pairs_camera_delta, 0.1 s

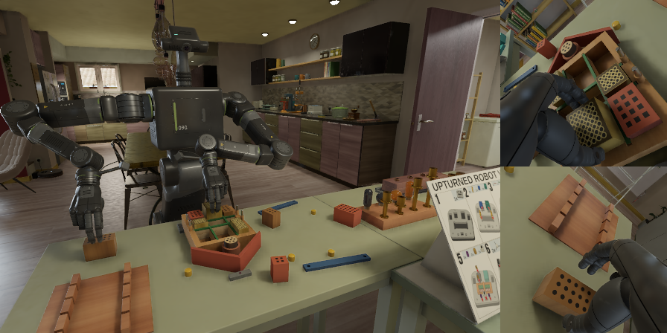R -445 191 787, 1 97 26, 36 24 -90, 66, tips 15 7 124, 24 87 126, 6 88 126, -10 40 66, -21 39 59. L -133 137 941, 2 97 26, -40 -23 89, 56, tips 15 -7 125, 23 -78 125, 7 -78 125, -10 -42 56, -22 -42 51. Base. Camera 462, -1 -97 -26

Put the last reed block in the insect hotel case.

R: grip=+1 thumb thumb_x=+0 thumb_y=+0 thumb_z=+0 index index_x=+0 index_y=+0 index_z=+0 middle middle_x=+0 middle_y=+0 middle_z=+0 ring ring_x=+0 ring_y=+0 ring_z=+0 little little_x=+0 little_y=+1 little_z=+0 | L: position x=+0 y=+5 z=+2 grip=-15 thumb thumb_x=+0 thumb_y=-13 thumb_z=-1 index index_x=-1 index_y=+6 index_z=-1 middle middle_x=+0 middle_y=+7 middle_z=-2 ring ring_x=+0 ring_y=+0 ring_z=+0 little little_x=+1 little_y=+1 little_z=+0 | base forward=+0 left=+0 turn_left=+0.0
